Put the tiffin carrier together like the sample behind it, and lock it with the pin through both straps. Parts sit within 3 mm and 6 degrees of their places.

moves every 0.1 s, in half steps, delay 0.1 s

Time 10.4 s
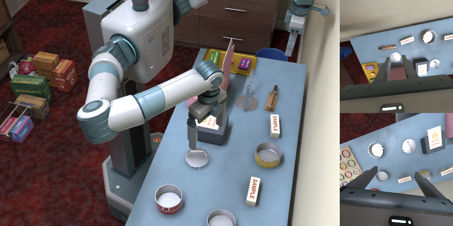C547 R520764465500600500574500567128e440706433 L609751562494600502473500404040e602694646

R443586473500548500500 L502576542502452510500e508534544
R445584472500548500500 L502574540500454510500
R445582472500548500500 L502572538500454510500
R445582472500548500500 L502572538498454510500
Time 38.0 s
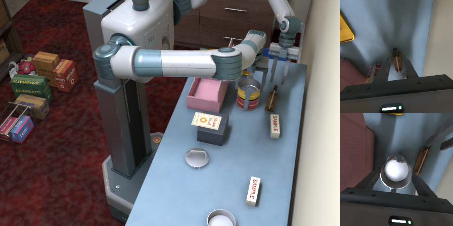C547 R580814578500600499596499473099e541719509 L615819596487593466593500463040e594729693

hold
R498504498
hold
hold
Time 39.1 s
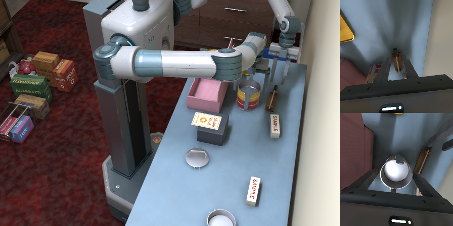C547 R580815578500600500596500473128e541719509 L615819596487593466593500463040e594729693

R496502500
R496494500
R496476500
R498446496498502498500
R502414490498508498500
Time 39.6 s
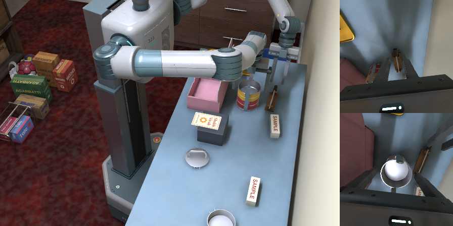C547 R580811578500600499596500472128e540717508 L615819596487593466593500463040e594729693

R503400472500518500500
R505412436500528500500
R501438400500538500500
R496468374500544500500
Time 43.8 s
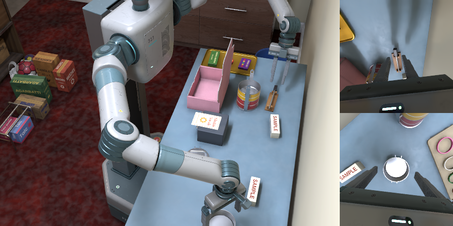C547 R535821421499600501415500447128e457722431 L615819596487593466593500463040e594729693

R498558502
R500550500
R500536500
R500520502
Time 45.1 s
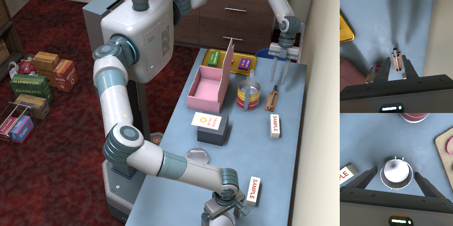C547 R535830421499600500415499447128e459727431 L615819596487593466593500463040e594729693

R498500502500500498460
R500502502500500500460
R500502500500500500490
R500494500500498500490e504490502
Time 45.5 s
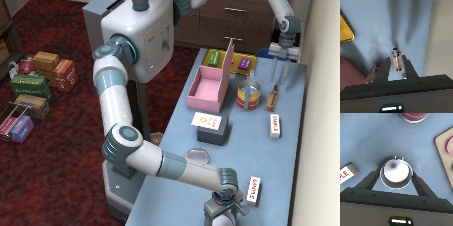C547 R535830422500600500415500447099e459727431 L615819596487593466593500463040e594729693

R498472502500498500490
R498444504500494500500
R500412510500484500500
R505390522500474500500
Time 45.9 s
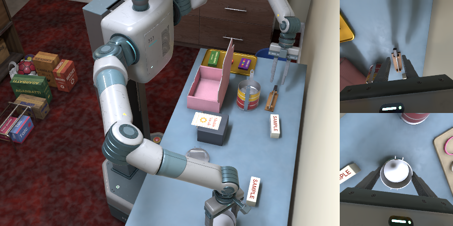C547 R535825422500600500417500445099e457722432 L615819595487593467593500463040e594729693

R510380542502464500500
R515384561502460502500e500442510
R520396583502456502500e515444513
R526408599502454502500e529446517
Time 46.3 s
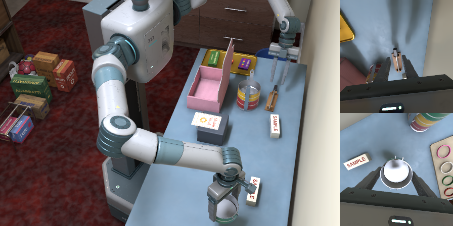C547 R537805429500600500429500429099e456713433 L615819596487593467593500463040e594729693

R529422611502452502500
R531434619502450502500
R532448625502448504500
R534454627502448502500
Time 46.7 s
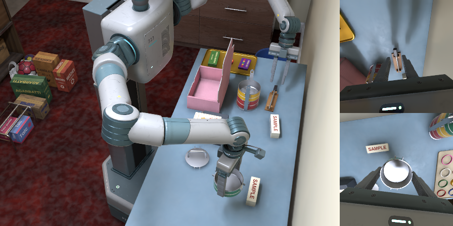C547 R542792447498600500452499412099e462706436 L615819596487593467593500463040e594729693

R534462631502446502500e569470529
R536466631502446502500e572468533
R534472633502444502500e580470538
R534476633502444502500
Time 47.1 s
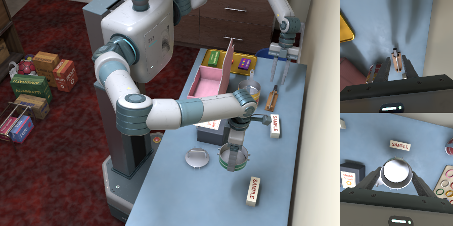C547 R549786469497600500482499402099e474700441 L615819596487593467593500463040e594729693

R534478633500442502500
R536480635500442502500
R536484635500442502500
R536486635500442502500e595484566
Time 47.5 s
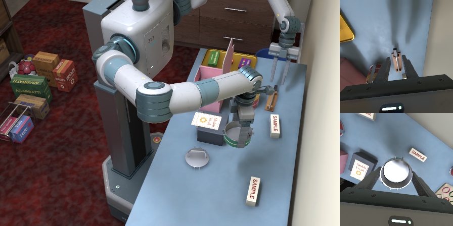C547 R555782491496600498515499401099e489697449 L615819596487593467593500463040e594729693

R536488633500444502500e593486572
R536488633500444502500e592488576
R536490635500444502500e592494582
R536492635500444502500e590498586
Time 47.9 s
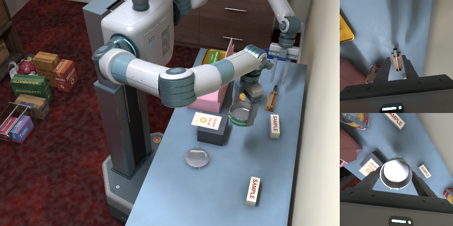C547 R562780513495600496547499412099e505695462 L615819596487593467593500463040e594729693

R536494635500446502500e586498592
R536494633500448500500
R536496633500448500500
R536498633500450500500
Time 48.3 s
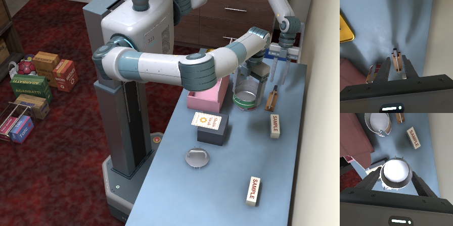C547 R568779536495600494572500431099e520695478 L615819596487593467593500463040e594729693

R536500633500452500500
R536504633500454500500
R536508633498456500500
R534516627498458500500
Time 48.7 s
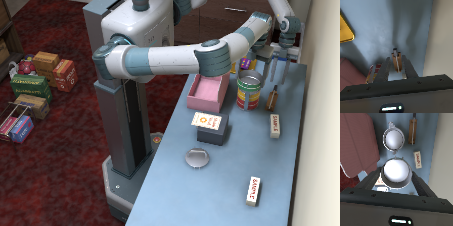C547 R575779558496600492589500454099e531698497 L615819596487593466593500463040e594729693

R529526613500464500500
R522536587500472498500e534526583
R512540551500482498500
R505536522
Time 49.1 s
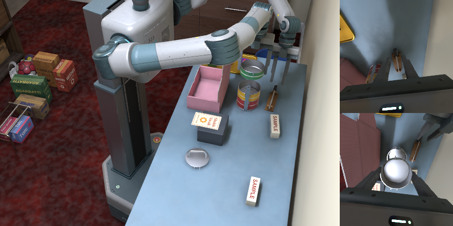C547 R580783577497600491596500473099e538702513 L615819596487593466593500463040e594729693

hold
hold
hold
hold
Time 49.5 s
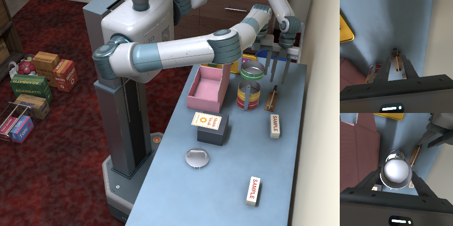C547 R581787578498600490597500475099e539704513 L615819596487593466593500463040e594729693

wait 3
R496500498
hold
hold
R496510496
R496518496
R494524496
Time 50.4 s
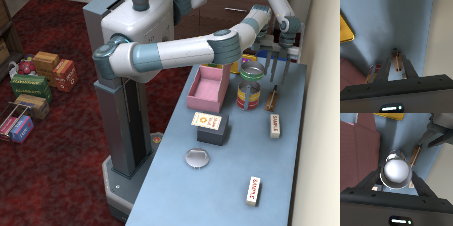C547 R580788578498600490597500475099e539704513 L615819596487593466593500463040e594729693

R496520498
R498516502
R498512506502500498500
R498512506506500498500
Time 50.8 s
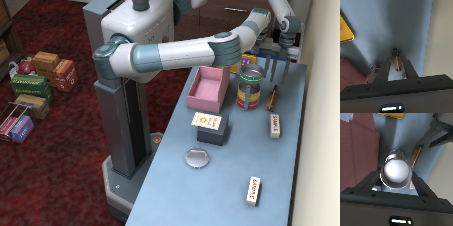C547 R580791578498600491597500475099e539706513 L615819596487593466593500463040e594729693

R496512502510500496500
R496514498514500495500
R496518494514500495500
R496534494510500498500
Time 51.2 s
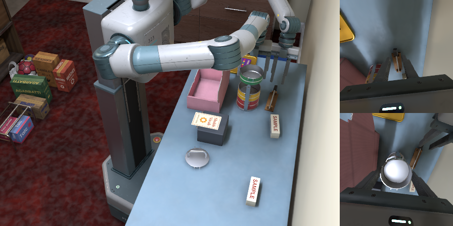C547 R580793578500600497597499475099e539708508 L615819596487593466593500463040e594729693

R498550496506500500500
R498560500
R498558500
R498562496
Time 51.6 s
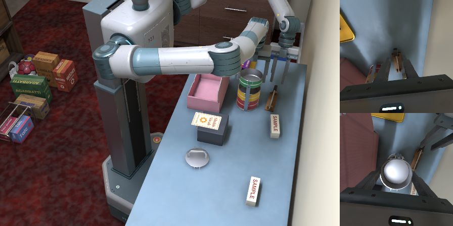C547 R580798578501600500597499475100e539712506 L615819596487593466593500463040e594729693

R498566496
R496556496
hold
hold
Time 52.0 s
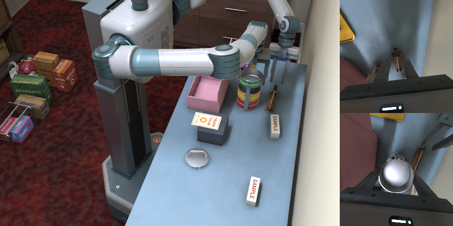C547 R580802578501600500597499475100e539715506 L615819596487593466593500463040e594729693

hold
hold
hold
R496520496
R496506496
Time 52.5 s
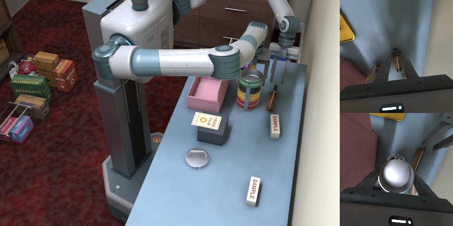C547 R580802578501600500597499475099e539715506 L615819596487593466593500463040e594729693

R498490496
R498474496
R498456496
R496446498
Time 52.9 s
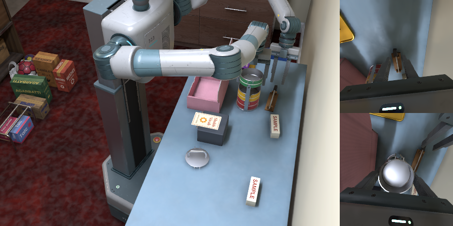C547 R581799578500600500597500475099e539713506 L615819596487593466593500463040e594729693

R496448500
R496452500
R498454500
R496460500
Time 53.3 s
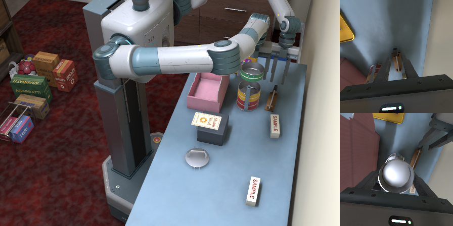C547 R580791578500600500597499475099e538708506 L615819596487593466593500463040e594729693

R496472500
hold
hold
hold
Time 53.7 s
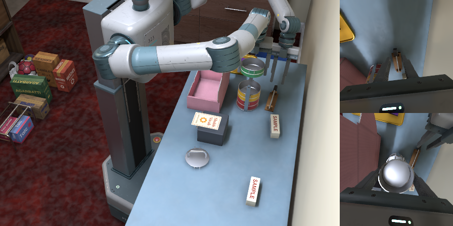C547 R580787578500600500597500475099e537706506 L615819596487593466593500463040e594729693

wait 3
R496502500
hold
hold
R497490484
R496482466e487484475
R497482430e478484449
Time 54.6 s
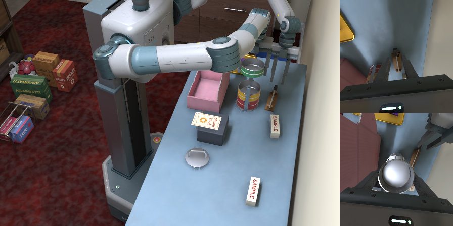C547 R580786576501600499597499475099e537705504 L615819596487593466593500463040e594729693

R493492400
R494506378500502500500
R494516368
R494526368498502502500
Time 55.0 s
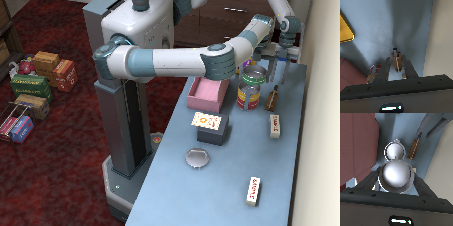C547 R580786558501600500597499475099e530705490 L615819596487593466593500463040e594729693

R494534370
R494542372498502500500
R492550376498502500500
R493564382e459538430
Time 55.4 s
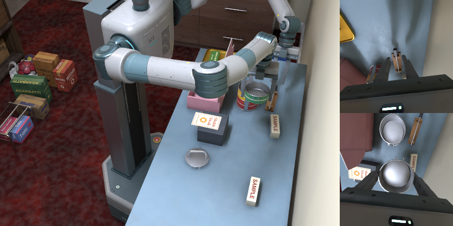C547 R579792536500600499596500474099e523710475 L615819596487593466593500463040e594729693

R493576392498502500500e463542440
R496592408e472552451
R497606424500502500500e480564461
R497618442500502500500e489568474
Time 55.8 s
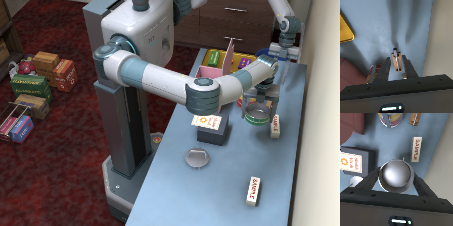C547 R579806520500600499596500473099e518718466 L615819596487593466593500463040e594729693

R496624458e497572486
R495616474e502568494
R497598486e504564498
R496574494e508548502 Le502494496
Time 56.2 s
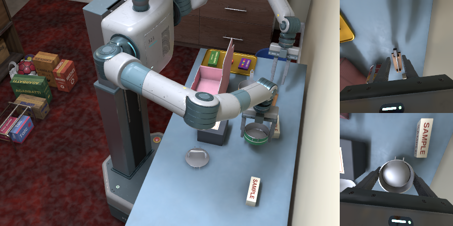C547 R579826514499600499596500472099e517730464 L615819596487593466593500463040e594729693

R498552498
R498536498
R498524500
R498514500500502500500
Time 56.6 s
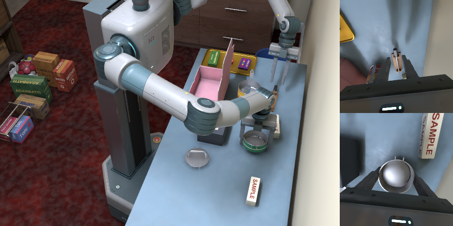C547 R579833514500600499596500472099e518734465 L615819596487593466593500463040e594729693

hold
hold
hold
R498504500500500500528
hold
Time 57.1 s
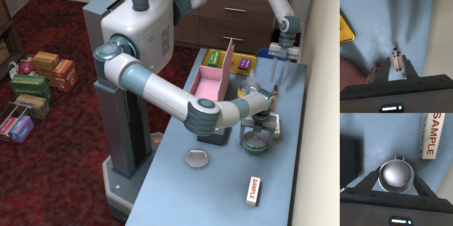C547 R579834514500600499596500472099e518735465 L615819596487593466593500463040e594729693

hold
hold
R496500500
R496492500
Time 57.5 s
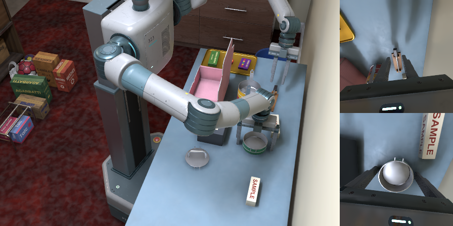C547 R579834514500600499596500472127e518735465 L615819596487593466593500463040e594729693

R498484502
R500478502502500500500
R500482502
hold
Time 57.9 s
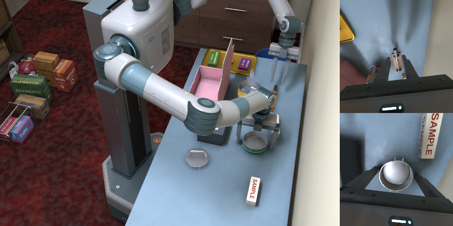C547 R579831514500600499596500472127e518733464 L615819596487593466593500463040e594729693

hold
hold
R498500500500500498460
R498500500500500498460
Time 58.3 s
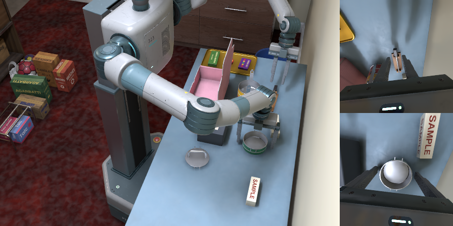C547 R579831514500600500596500472126e518733464 L615819596487593466593500463040e594729693

R498500500500500500460
R498502500500500500460
R498498500500500500490
R496478500500500500490
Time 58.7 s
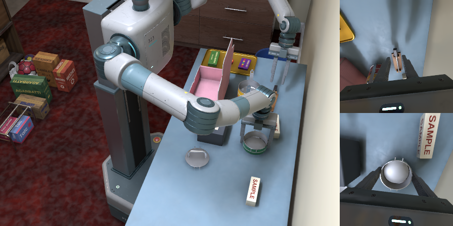C547 R579831514500600500596500472099e518733464 L615819596487593466593500463040e594729693

R498452500500500500490
R498416502
R498388508498500500500
R497370518496500500500
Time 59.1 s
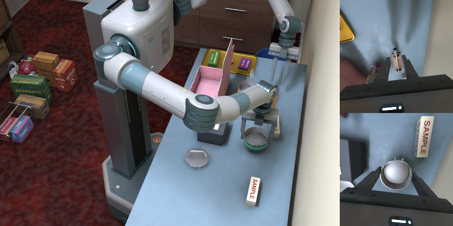C547 R579819515500600499596500472099e516726463 L615819596487593466593500463040e594729693

R497364532e505410522
R498370550496500502500
R499378568496498502500
R498396588496500502500
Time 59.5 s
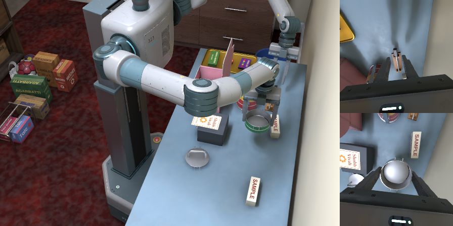C547 R579797522499600497596500472099e518712468 L615819596487593466593500463040e594729693

R499410606496500502500
R499428618494500502500
R500442628
R500458634496498500500
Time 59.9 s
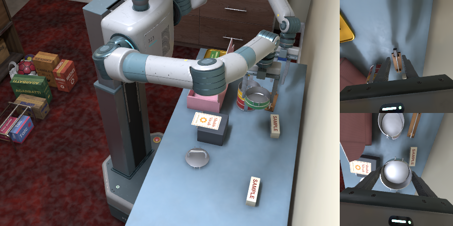C547 R580783541498600494596500472099e525703482 L615819596487593466593500463040e594729693

R500468636496500500500e547470610
R498480638496500500500
R500492638496500500500
R500514626
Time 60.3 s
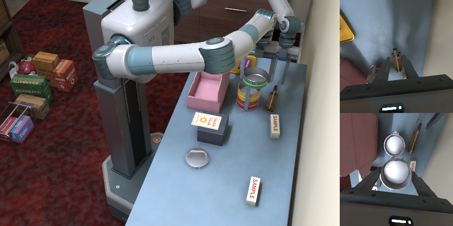C547 R580779564497600491596500472099e533699501 L615819596487593466593500463040e594729693

R499536604
R497546568500500500500
R498546534
R496530510
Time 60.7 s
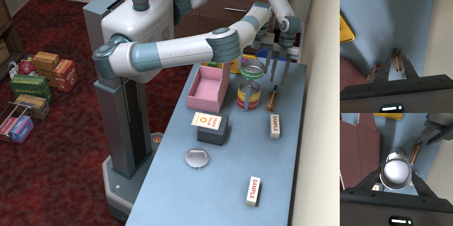C547 R580785578497599490596500472099e538702513 L615819596487593466593500463040e594729693

hold
hold
hold
R496510500498498500500
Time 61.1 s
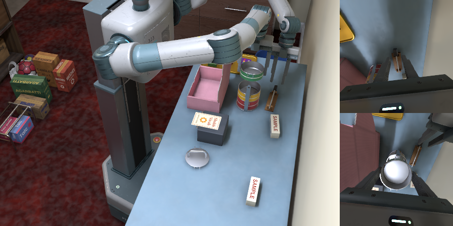C547 R580787578497600491596500472099e539704513 L615819596487593466593500463040e594729693

R496518500
R496522500
R496520500
R498516502
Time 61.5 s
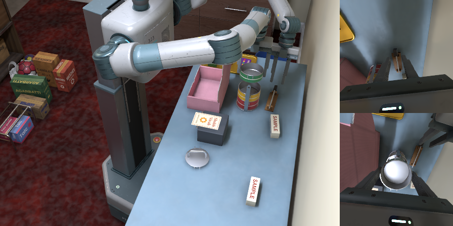C547 R580790578497599490596500473099e539705514 L615819596487593466593500463040e594729693

R498512506502500500500
R500512506506500500500
R498512502510500498500
R496514498514500495500
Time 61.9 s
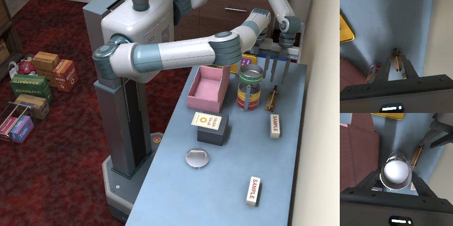C547 R580792579497600492596500473099e539707513 L615819596487593466593500463040e594729693

R494520494514500495500
R496534496512500497500
R498550498
R498558498
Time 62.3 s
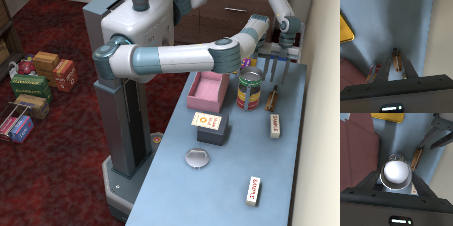C547 R580797579499600499596501473099e539711508 L615819596487593466593500463040e594729693

R498556500
R498546498
R496534498
R498520500
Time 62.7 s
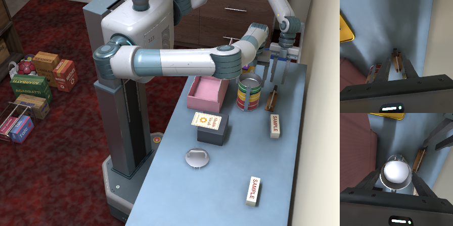C547 R580806578499600499596501473099e540716508 L615819596487593466593500463040e594729693

R496510500
hold
hold
R498500500500500500500
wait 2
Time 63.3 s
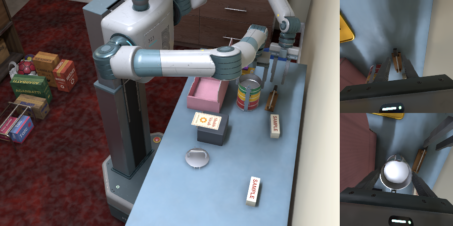C547 R580806579500600499596500473099e540716508 L615819596487593466593500463040e594729693

hold
R498502498500500500529
hold
hold
hold
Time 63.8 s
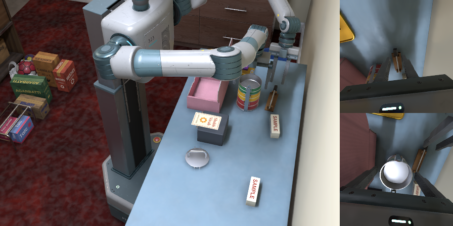C547 R580806579500600499596500473128e540716508 L615819596487593466593500463040e594729693

R496498500
R496484500
R496462498
R497432486498498500500
R501408468
